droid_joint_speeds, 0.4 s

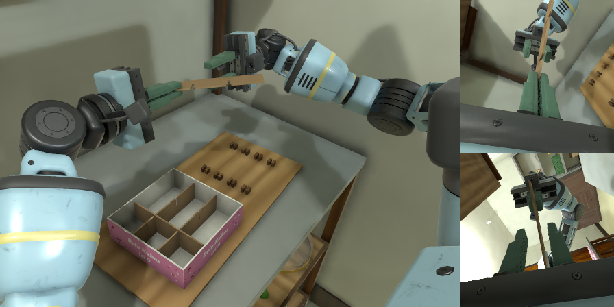R joints 74 21 -38 67 -48 78 27, 560 -46 302, -20 98 3, -21 -1 -98, 28. L joints 63 27 -31 91 112 -56 47, 556 49 302, 14 -99 -4, -23 1 -97, 2. Torso joints 462. Base. Camera 140 345 559, 54 -58 -61, -70 -71 6

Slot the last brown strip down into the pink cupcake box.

[-0.12, 0.02, -0.02, 0.30, -0.01, -0.22, 0.14, 0.74, 0.00, 0.00, 0.00, 0.00, 0.00, 0.00, 0.00, 1.00, 0.000, 0.000, 0.000, 0.000]
